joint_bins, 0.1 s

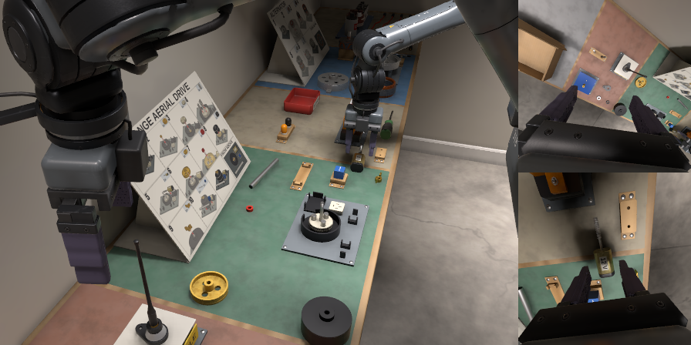R joints 100 80 -122 109 -69 -5 25, 369 -464 59, 0 0 -100, -100 -5 0, 52. L joints 145 -9 128 85 71 49 43, 525 392 436, 11 -5 -99, 33 -94 8, 94. Torso joints 537. Base. Camera 259 680 750, 28 -78 -57, -95 -33 -1

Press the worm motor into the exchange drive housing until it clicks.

125 127 127 126 132 127 129 140 128 128 128 128 128 128 128 255 128 128 128 128
